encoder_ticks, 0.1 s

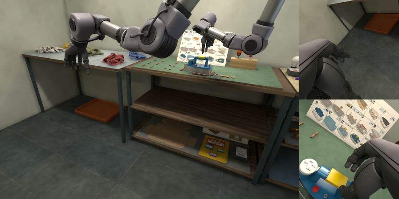R joints 6 3 103 -32 -92 65, 452 -382 949, 4 0 -100, 33 -94 1, 38, tips 14 19 124, 23 73 125, 5 73 124, -12 42 59, -27 39 54. L joints 21 21 80 23 -65 -4, 592 425 931, 0 0 -100, -100 0 0, 96, tips 15 12 123, 26 -105 124, 5 -106 125, -16 -106 122, -40 -102 103. Torso joints 556. Base. Camera -173 708 1141, 66 -61 -43, -68 -74 1
2112,2079,3218,1687,1001,2792,38,14,19,124,23,73,125,5,73,124,-12,42,59,-27,39,54,2290,2290,2962,2305,1305,2004,96,15,12,123,26,-105,124,5,-106,125,-16,-106,122,-40,-102,103,556,0,0,2048

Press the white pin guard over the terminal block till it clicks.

2113,2079,3225,1687,992,2787,38,15,20,124,23,73,126,5,73,125,-12,41,65,-27,38,59,2290,2290,2961,2305,1305,2004,96,15,12,123,26,-105,124,5,-106,125,-16,-106,122,-40,-102,103,556,0,0,2048
